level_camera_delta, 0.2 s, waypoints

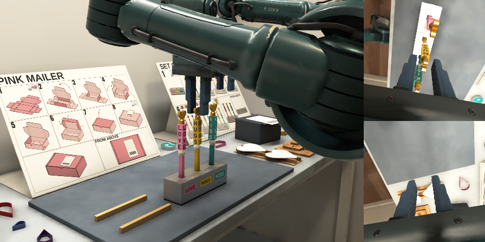R 119 143 1070, 0 100 0, -75 0 66, 25. L 36 165 855, 1 100 -1, -76 1 65, 25. Base. Camera 370, 0 22 98, 100 -1 0

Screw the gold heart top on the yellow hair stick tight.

R500500500500500500500 L497478487500501500540 B499500500
